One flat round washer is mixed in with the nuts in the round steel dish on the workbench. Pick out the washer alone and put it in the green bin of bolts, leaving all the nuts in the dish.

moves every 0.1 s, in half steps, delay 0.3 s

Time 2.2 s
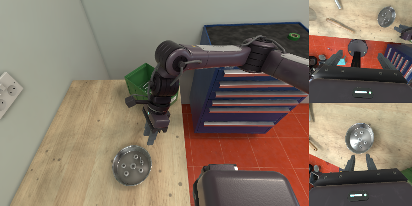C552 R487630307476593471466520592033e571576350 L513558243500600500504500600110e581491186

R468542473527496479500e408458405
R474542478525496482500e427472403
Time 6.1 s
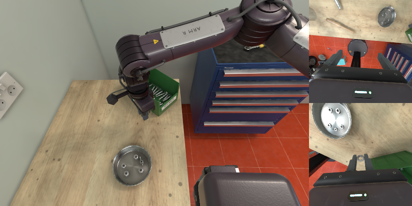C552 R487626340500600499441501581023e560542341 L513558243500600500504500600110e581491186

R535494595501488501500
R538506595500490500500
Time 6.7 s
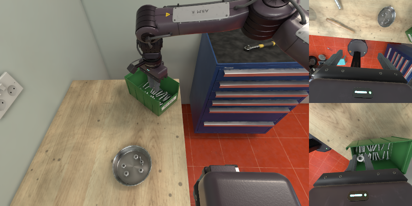C552 R497625370500600499431501572023e567543346 L513558243500600500504500600110e581491186

hold
hold
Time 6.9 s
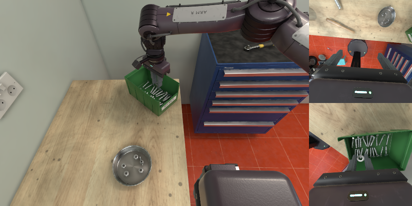C552 R500628378501600499430501572023e566545347 L513558243500600500504500600110e581491186

hold
hold
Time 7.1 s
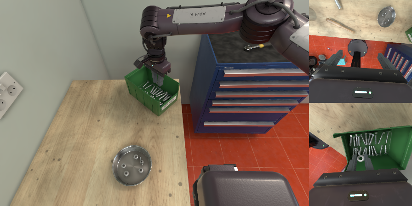C552 R500629379500600500430500571023e567546347 L513558243500600500504500600110e581491186

hold
hold
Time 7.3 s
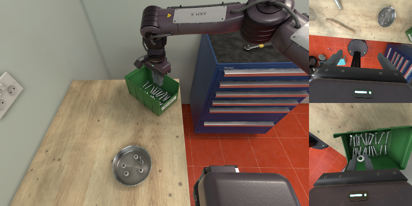C552 R500628379500600500430500572023e567546347 L513558243500600500504500600110e581491186

R505496494
hold
hold
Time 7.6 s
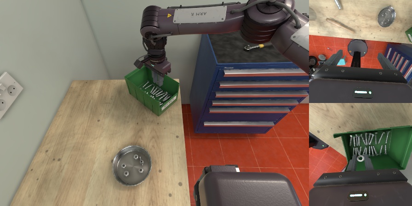C552 R500628379500600500430500572023e567546347 L513558243500600500504500600110e581491186

hold
hold
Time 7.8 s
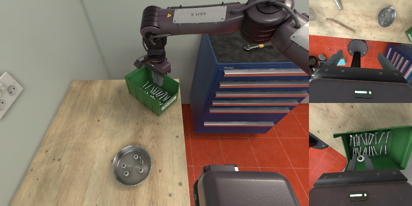C552 R500628379500600500430500572023e567546347 L513558243500600500504500600110e581491186

R504524498
R504552501
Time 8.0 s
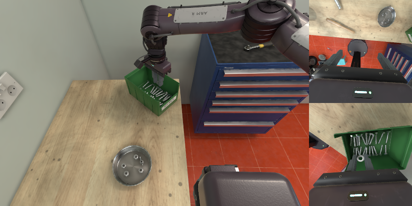C552 R501628379500600500430500572023e567546347 L513558243500600500504500600110e581491186

R504572501
R503580500
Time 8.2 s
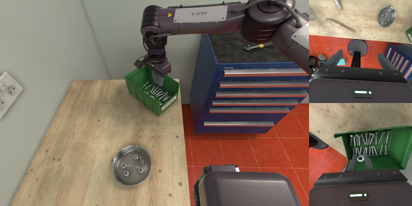C552 R501630379500600500430500572023e567547348 L513558243500600500504500600110e581491186

R503572500e484548496
R503558497
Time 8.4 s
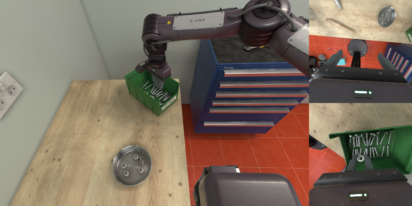C552 R501638379501600500430501572023e566550348 L513558243500600500504500600110e581491186

R506544497
R504530496
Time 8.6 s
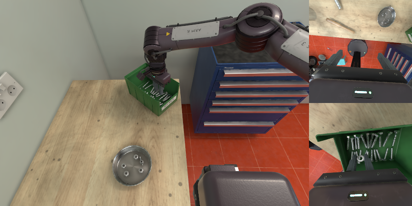C552 R500647379501600500430501572023e565555348 L513558243500600500504500600110e581491186

R503514497
hold
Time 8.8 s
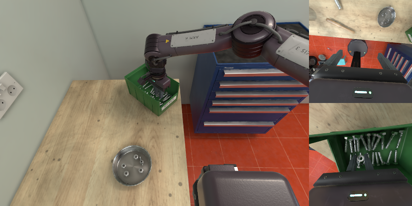C552 R501653380501600500430501572023e564558347 L513558243500600500504500600110e581491186

hold
hold
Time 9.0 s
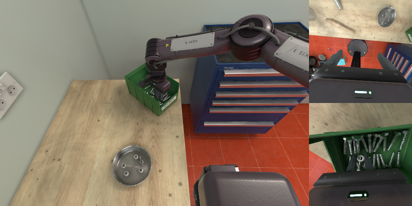C552 R501655379500600500430500572023e564559347 L513558243500600500504500600110e581491186

hold
R506496497
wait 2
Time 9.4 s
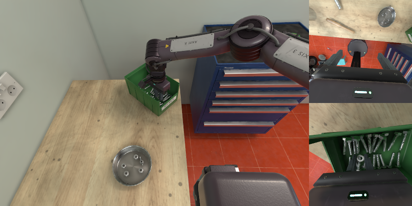C552 R501655380500600500430500572023e564559347 L513558243500600500504500600110e581491186

R503496497
hold
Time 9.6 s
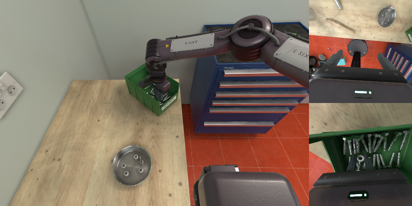C552 R501655380500600500430500572023e564559347 L513558243500600500504500600110e581491186

hold
R504496496500500500519
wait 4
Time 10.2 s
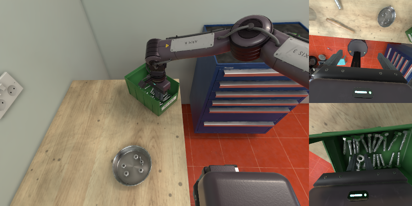C552 R501655379500600500430501572023e564559347 L513558243500600500504500600110e581491186

hold
R504494498
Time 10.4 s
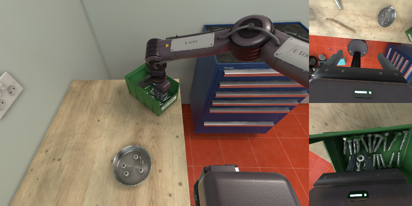C552 R501655379500600500430500572038e564559347 L513558243500600500504500600110e581491186

R504474498
R503450497500500500540
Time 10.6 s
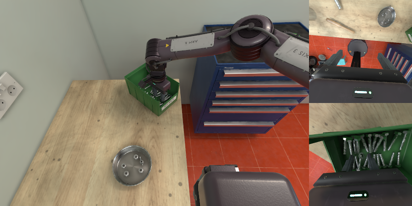C552 R501655379500600500430501572042e564559347 L513558243500600500504500600110e581491186

R504424496500500500540
R504404496500500500540
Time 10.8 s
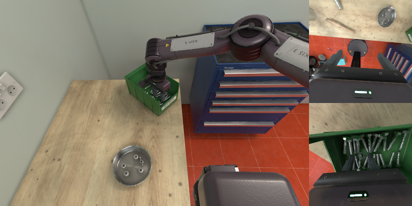C552 R501652380500600500430501572042e565558348 L513558243500600500504500600110e581491186

R504396496500500500540
R504398496500500500540
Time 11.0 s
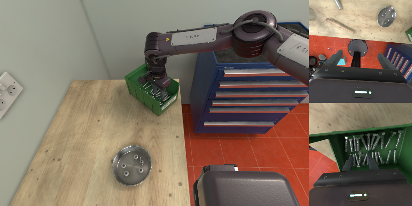C552 R501647380500600500430501572042e565557348 L513558243500600500504500600110e581491186

R504410496500500500540e488458484
R503426497501500499540e483456477
